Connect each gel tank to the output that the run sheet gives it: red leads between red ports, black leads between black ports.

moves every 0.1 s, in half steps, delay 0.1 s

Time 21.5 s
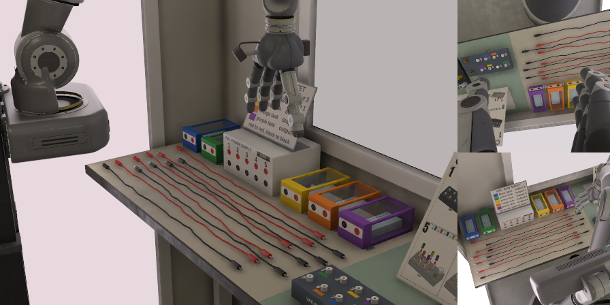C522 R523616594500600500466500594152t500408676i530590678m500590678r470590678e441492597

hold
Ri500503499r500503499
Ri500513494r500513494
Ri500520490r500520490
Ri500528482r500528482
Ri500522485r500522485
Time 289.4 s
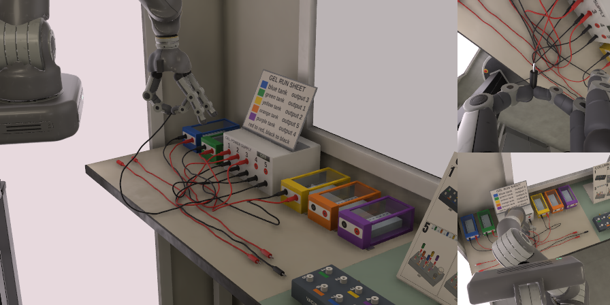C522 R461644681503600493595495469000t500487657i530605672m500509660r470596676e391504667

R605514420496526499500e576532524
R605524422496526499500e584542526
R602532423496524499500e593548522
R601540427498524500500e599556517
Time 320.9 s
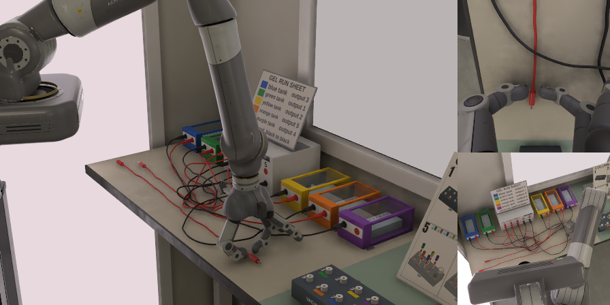C522 R507704600504600503581496558015t500480658i530623658m500518660r470625657e475540606

hold
hold
Rt500503501m500496500
Rt500504501m500495500
Rm500495500
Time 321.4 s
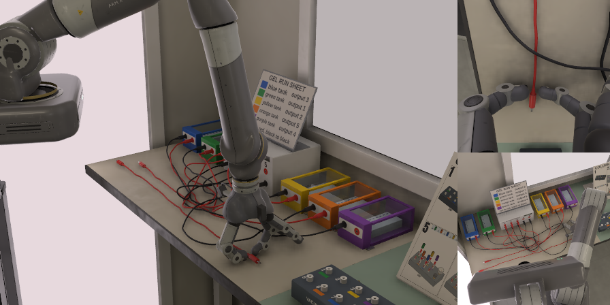C522 R507705600504600502581495558014t500480657i530623658m500518660r470625657e476542606

Rt500504501m500495500
Rt500503500m500495500
R500502500t500503500m500495500
Rt500499500m500499500
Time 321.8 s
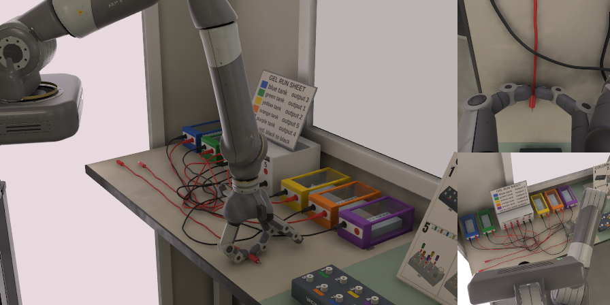C522 R507705600504600502581495558003t500485658i530623658m500512660r470625657e475542606

Rt500501499i500500499m500496497r500498501
R500498500t500502499i500498502m500494497r500494505
R500484500i500496503r500493506
R500468500i500497502m500496498r500494505
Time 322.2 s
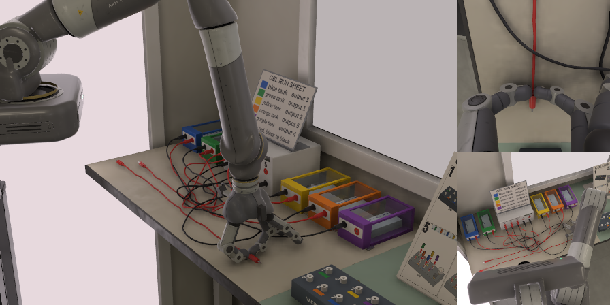C522 R507705600504600502581495558001t500485657i530621660m500509659r470622659e475542606

R500460500t500503499i500498502m500496498r500493505
R500462500t500504498i500499500m500495497r500492506
R500478500i500500499m500494497r500492505
Rt500505498i500499501m500493496r500492505
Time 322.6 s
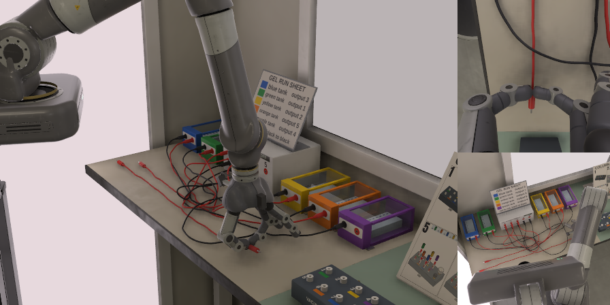C522 R507698600504600502581495558000t500486657i530614666m500508659r470615664e472535607

Ri500499500r500492505
R500500500t500505497m500492495r500493504
R500496500500498500500t500506497i500499500m500491495r500492504
R506482493502488500500i500501499r500492504
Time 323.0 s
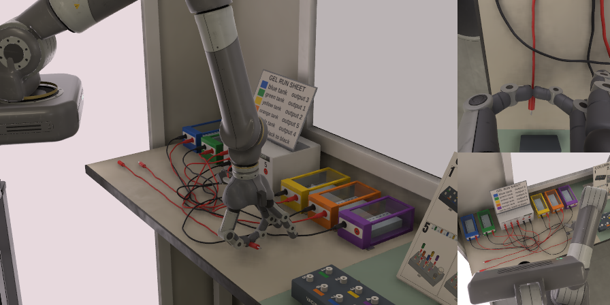C522 R507696600504600503581495558000t500486657i530609669m500508660r470606670e472535607

R515466487504474499500e487478478
R541452485509454498500i500504497r500495503e484478463
R567446487511438498500
R591456489512430501500
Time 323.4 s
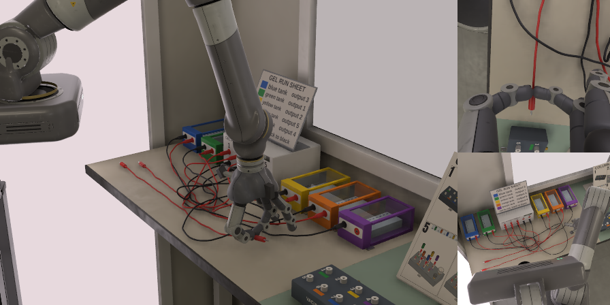C522 R512690598504600507568492573000t500487658i530603673m500508660r470597675e469531603

R606470496514430501500
R606490502512436503500
R599506507510442502500
R583516513510446502500
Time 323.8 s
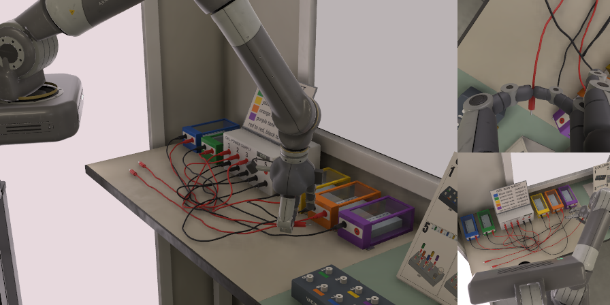C522 R530683597498599515528486595000t500487658i530602674m500508660r470595676e472539593

R569522514508452502500
R561526512505456503500
R555528513505458503500
R542526512505460503500
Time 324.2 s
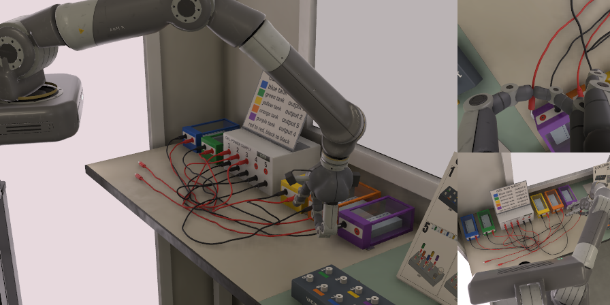C522 R549687599486597519485479597000t500487658i530602674m500508660r470595676e480560592

R529520509505462503500
R523518507503464503500
R520518509503468503500
R515516508501476502500
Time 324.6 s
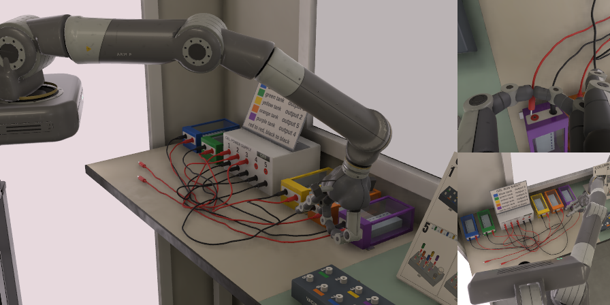C522 R555692601478596518461475588000t500487658i530602674m500508660r470595676e484581596

R509514504502484500500
R507512504502486500500
R503508503500490502500e485580519
Re491538510
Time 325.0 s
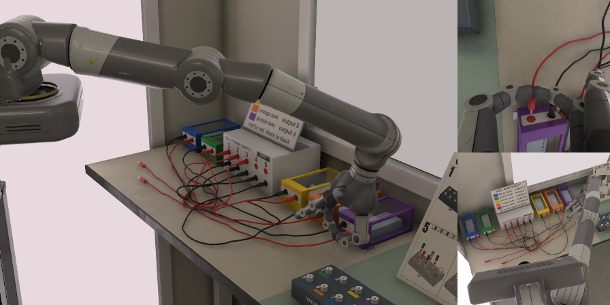C522 R558695602474595515445472579000t500487658i530602674m500508660r470595676e482600600

hold
hold
hold
hold
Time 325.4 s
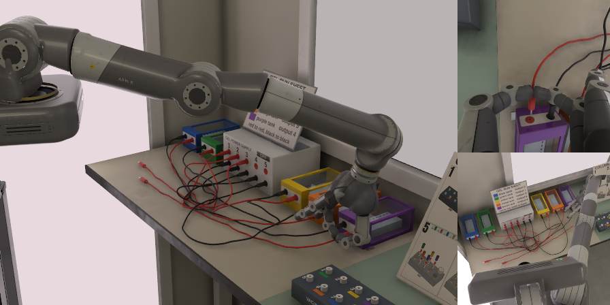C522 R558696603473595514444472578000t500487658i530602674m500508660r470595676e482605602

hold
R500500500
hold
hold
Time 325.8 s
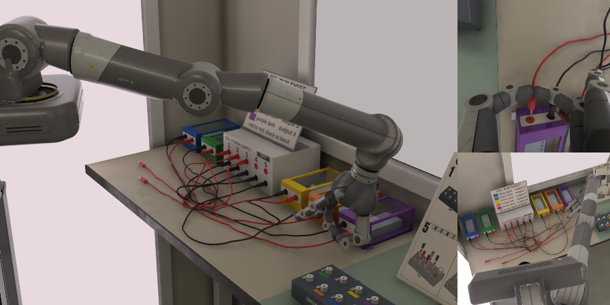C522 R558696603473595514444473578000t500487658i530602674m500508660r470595676e482605602

R501504494503498497500e505452489
R501506496506498491500e512408474
R500502500507500489500
R498504501507500489500
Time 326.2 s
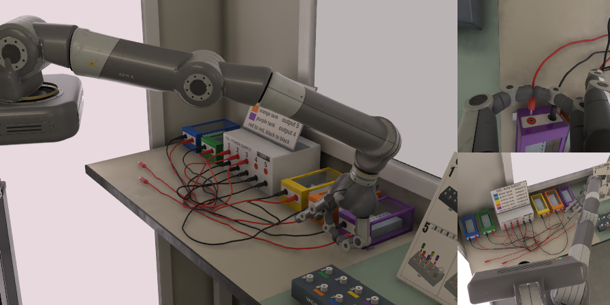C522 R558697602475596516443472577000t500487658i530602674m500508660r470595676e483596599

R500504502506498491500
hold
hold
hold
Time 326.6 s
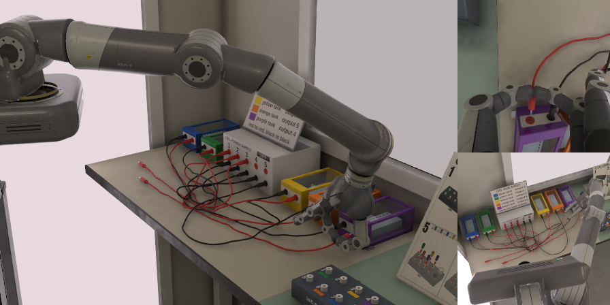C522 R558698603481596519441473576000t500487658i530602674m500508660r470595676e483587595

R505498503
R509498504
R511500505
R509500506
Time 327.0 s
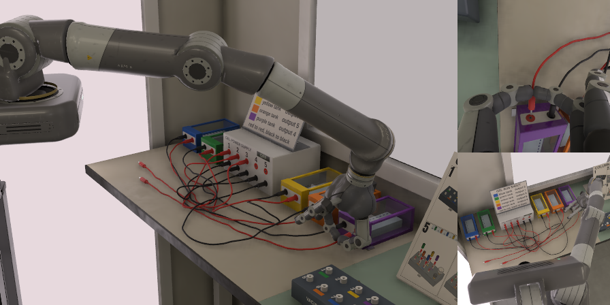C522 R559697603481596519441473576000t500487658i530602674m500508660r470595676e483588596

R509498506500502498500
R507498504503502495500
R505494503504500493500
R503490505503500495500
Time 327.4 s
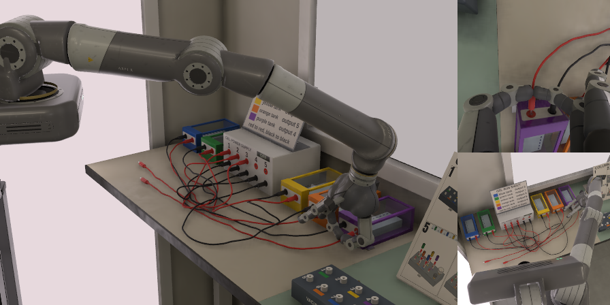C522 R561697605483596521441473576000t500487658i530602674m500508660r470595676e483590596

R503490505503500497500
hold
hold
hold
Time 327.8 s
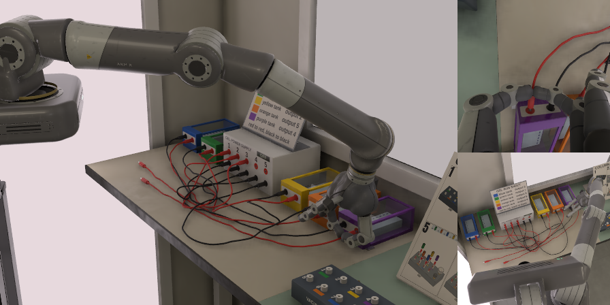C522 R562696605485596522440473575000t500487658i530602674m500508660r470595676e483586595

hold
hold
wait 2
R503496503503500497500t500507496i500506496m500489494
R505496505506500491500
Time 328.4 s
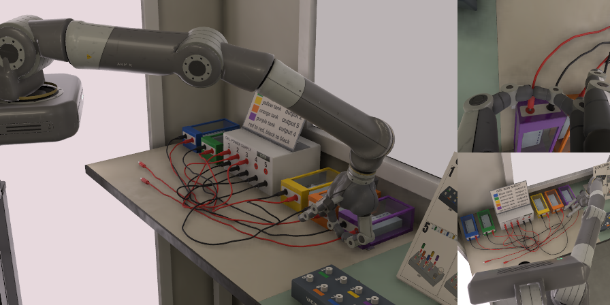C522 R562696605485596522440473575000t500487658i530602674m500508660r470595676e483586595

R509494506509500490500
R509494506508502492500t500508495i500505497m500489493
R510496509506502493500
R514496511
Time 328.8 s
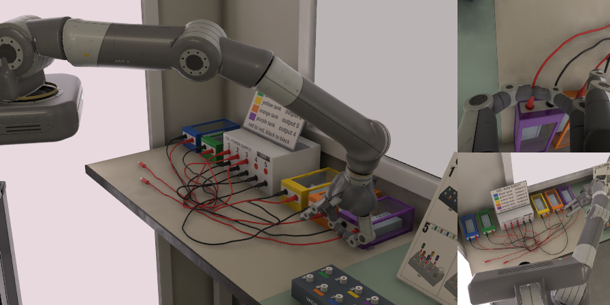C522 R562696606491596527439473574000t500486659i530603673m500508660r470595676e483582591

R515496514
R513496513
R515494514
R519494517
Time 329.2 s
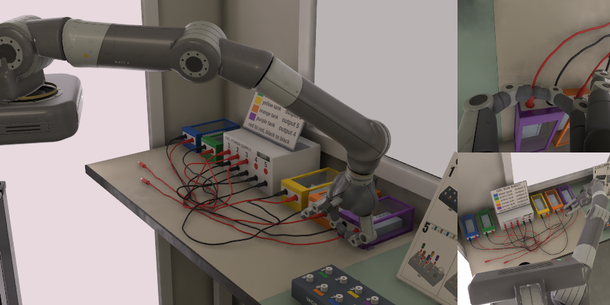C522 R564696607492596528439473575000t500486659i530607671m500508660r470595676e483582591

R517494514
R514494511
R508494508
R505494505
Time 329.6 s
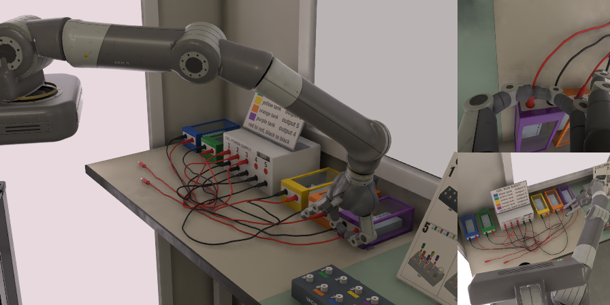C522 R564696607492596528439473575000t500487659i530608671m500508660r470595676e483583592

R503496503
R501496502
R501496502
hold
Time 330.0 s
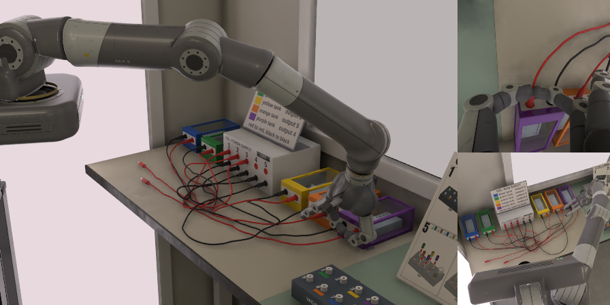C522 R564696607492596528439473574000t500486659i530608671m500508660r470595676e483581591

R501496502
hold
R502496500t500507495i500502498m500491494r500503498
R500496500t500501497i500509493m500499497r500515492
Rt500495499i500510493m500507500r500522487
R499498498t500494500i500519485m500509501r500521486
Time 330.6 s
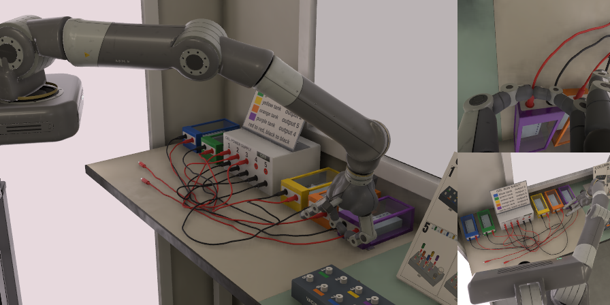C522 R563695607492596528439473574000t500486658i530608670m500508659r470603672e483581591

Rt500494500m500510502r500516489
R496500499i500510491m500505501r500511491
R496500499t500498500
R496500499
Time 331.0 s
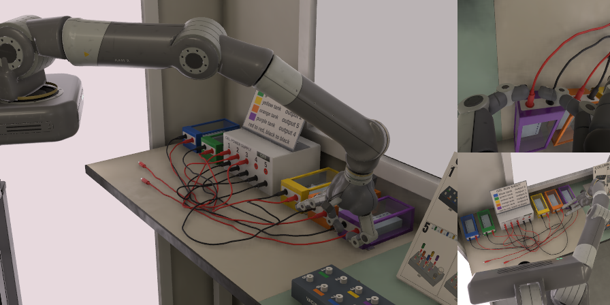C522 R563695606492596528439473574014t500480658i530624658m500518660r470623658e483580590

R498488500500498500500r500501499
R500468500500494500500
R489458510498486500500
R467462525496480499500
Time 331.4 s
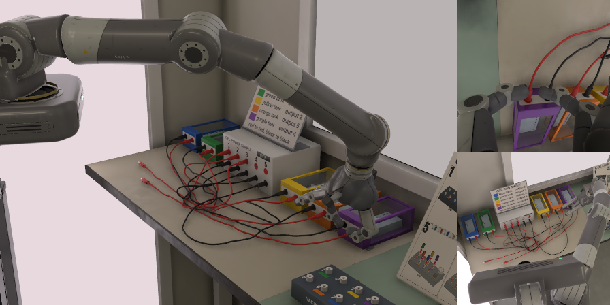C522 R563691606492596528436473572015t500479658i530624657m500518660r470625657e482577590

R447468543496474499500
R429470557496470499500
R414474568494468499500
R402478576494466499500
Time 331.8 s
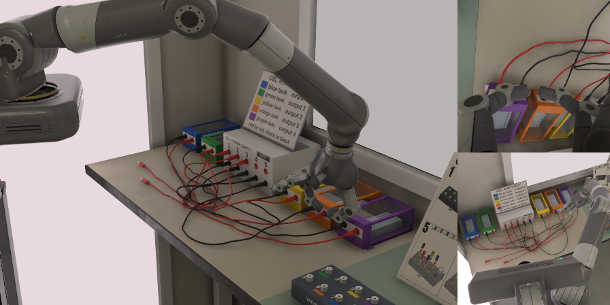C522 R550684617488597523422477558015t500479658i530624657m500518660r470625657e480560592

R395484580494464499500e478420542
R392490583494462499500e478430550
R392494583494462499500e478440550
R392496583497464497500e477450552
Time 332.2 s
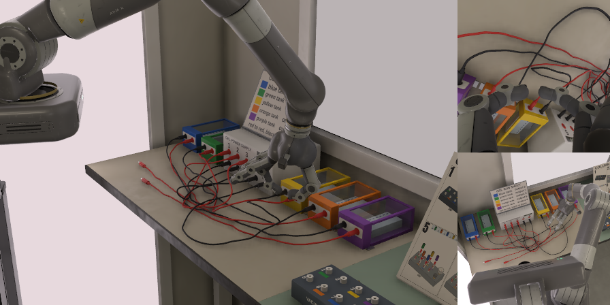C522 R527681634486598514408482535015t500479658i530624657m500518660r470625657e475541600

R391498585497464497500
R390500585497464497500
R392502583497462497500
R392504581497462497500
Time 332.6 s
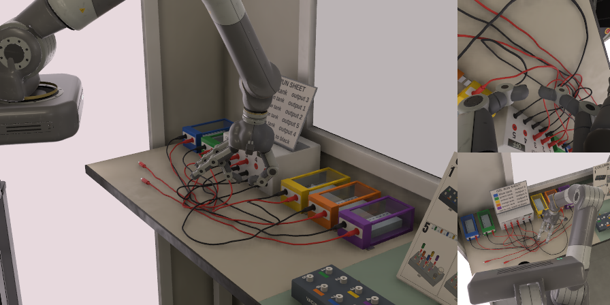C522 R502681653486599508401486509015t500479658i530624657m500518660r470625657e469531613

R392506583497464495500
R392506583497464495500
R390506583497464495500
R392506583499464496500e452486600
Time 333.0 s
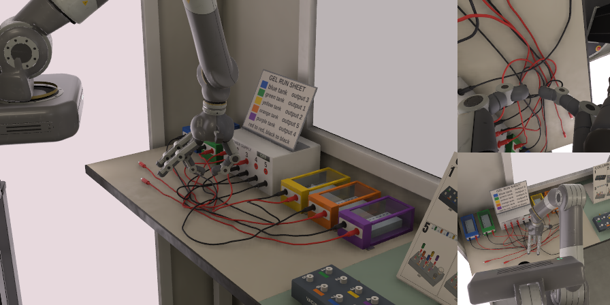C522 R479682671489599501402490481015t500479658i530624657m500518660r470625657e463525631

R392508583499464496500e445490602
R392508581499464494500
R395508580499466494500
R400506575501470496500
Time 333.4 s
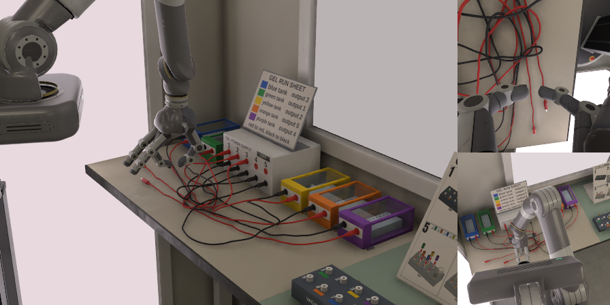C522 R455684689494600498411494455015t500479658i530624657m500518660r470625657e451523653

R413506566500478498500
R437504549500484498500
R462500530500490498500
R483500512
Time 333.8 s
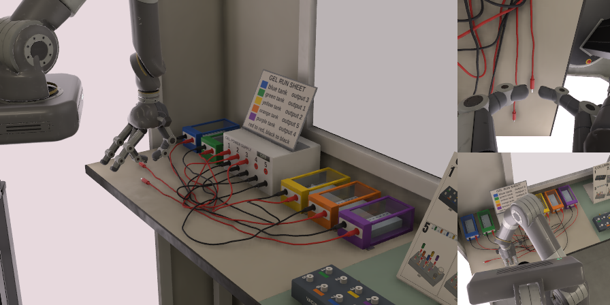C522 R438685702497600497419496441015t500479658i530624657m500518660r470625657e438524668

hold
hold
R500514500
R500532500
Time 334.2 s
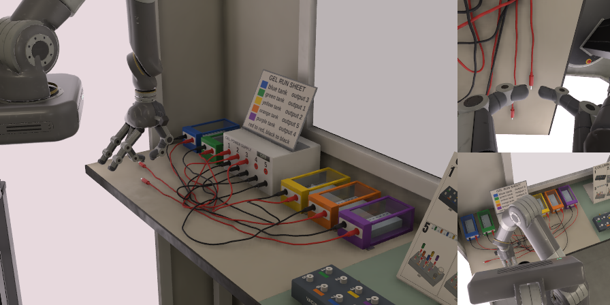C522 R437685703497600497420496441015t500479658i530624657m500518660r470625657e436524670

R502544500500498500500
R504546501
R502542500
R500538500
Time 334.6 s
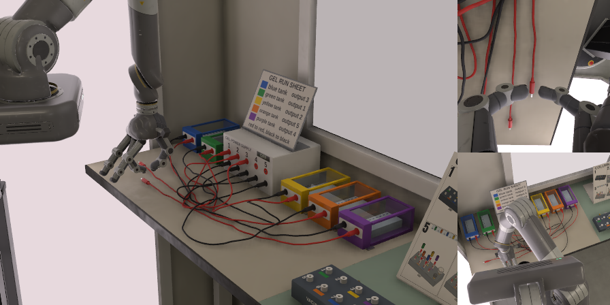C522 R437695703497600497420495440015t500479658i530624657m500518660r470625657e438531675

R500534500
R500530500
R500528500
R500524500
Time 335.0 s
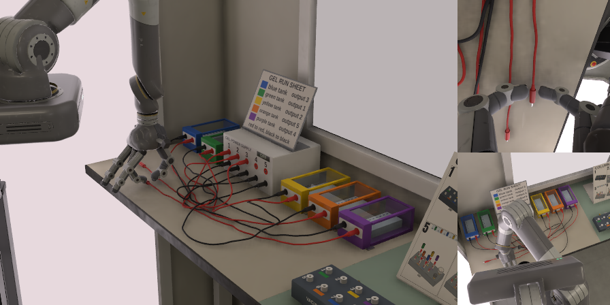C522 R437702703497600497420496440015t500479658i530624657m500518660r470625657e438537679

R500514498
hold
hold
hold
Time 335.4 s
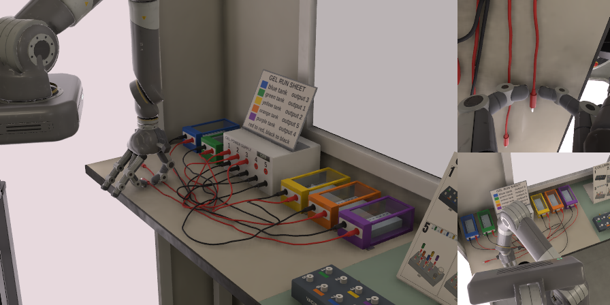C522 R437705703497600498420496440015t500480658i530624657m500518660r470625657e438540681

Rt500505500m500495500
hold
Rm500495500
Rt500504500m500494499
Rt500503500m500495499
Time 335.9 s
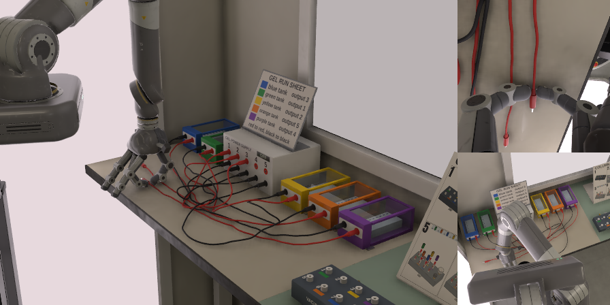C522 R437705703497600497420496440006t500484658i530624657m500513660r470625657e438540681

Rt500503500m500495500
Rt500500499m500499500
Rt500502498i500497503m500495497r500497503
R500492500t500503499i500495504m500494497r500494505
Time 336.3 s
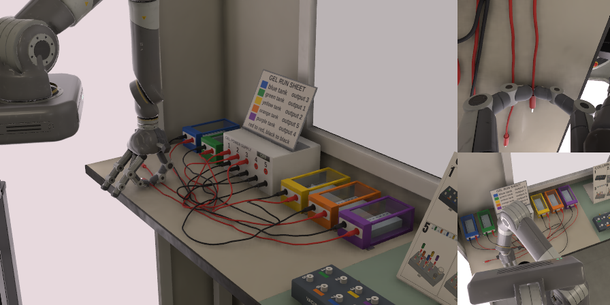C522 R437705703497600497420496440001t500486658i530624657m500510661r470625657e438540681

R500474502t500503499i500494505r500493506
R500462500i500492506r500492506
R500460500t500504498i500494505m500495497r500492506
R500470500i500493505m500494497r500492506
